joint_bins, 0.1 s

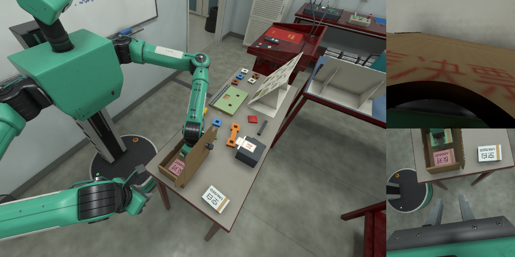R joints 91 49 -84 95 -70 78 -45, 619 -200 237, -1 45 -89, 100 0 -1, 34. L joints 84 28 -102 91 84 -76 64, 604 110 28, 0 0 -100, -1 -100 0, 73. Torso joints 614. Base. Camera 847 -276 826, -33 53 -78, 83 56 3

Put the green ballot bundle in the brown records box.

128 128 128 128 128 128 128 79 127 128 128 127 127 129 128 147 128 128 128 128
